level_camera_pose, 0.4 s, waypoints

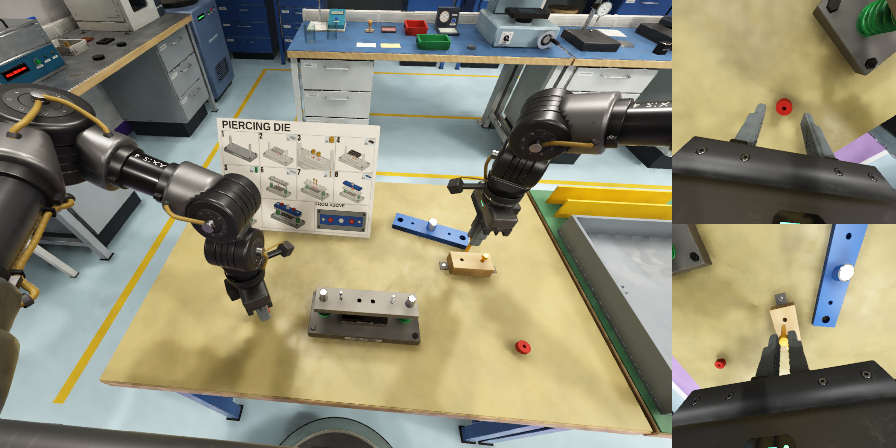R 317 504 401, 0 100 0, 7 0 100, 13. L -165 579 274, -1 100 0, 43 0 -90, 50. Base. Camera 633, 0 75 66, 100 0 0
R579626350500600500507500600013 L459645319499600500543500410050 B500500500

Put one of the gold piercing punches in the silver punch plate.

R544618332500600500508500600001 L459645318
